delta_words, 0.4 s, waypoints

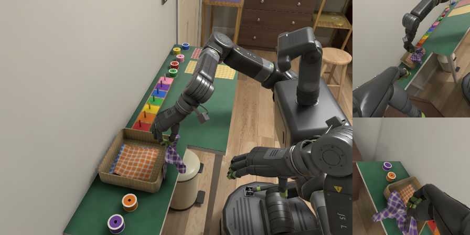R -34 636 587, -2 100 0, -97 -1 -24, 0, tips 16 40 125, 21 54 125, 5 52 123, -12 63 122, -28 65 109. L 193 515 350, 0 100 0, 81 0 -59, 96, tips 15 12 123, 21 -106 124, 4 -106 125, -13 -107 122, -28 -104 102. Base. Camera 1598, 0 67 75, 100 1 0

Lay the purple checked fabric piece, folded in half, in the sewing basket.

R left 80 down 53 away 18 tipaway 1 tipleft 3t501506497i500495498m500498499r500500500l500500500 L right 0 B500500500
